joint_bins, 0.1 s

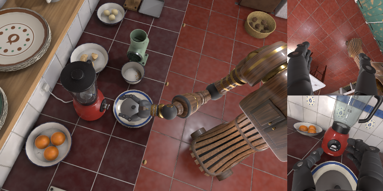R joints 5 9 108 -46 -51 117, 642 -422 150, 78 -60 -16, -51 -77 39, 64, tips 0 -42 145, 23 40 146, 0 40 146, -23 40 146. L joints -2 133 71 -48 101 -104, 426 601 530, 0 0 -100, 0 -100 0, 126, tips 0 76 145, 23 -74 147, 0 -74 147, -23 -74 147. Torso joints 800. Camera 792 -52 1195, -24 -33 -91, -88 48 6

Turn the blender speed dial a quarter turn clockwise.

128 128 129 128 128 128 131 128 128 128 128 128 128 128 128 128 128 128 128 129 128 129 128 128 129 255 128 128 128 128 128 128 128 128 128 128 128 128 128
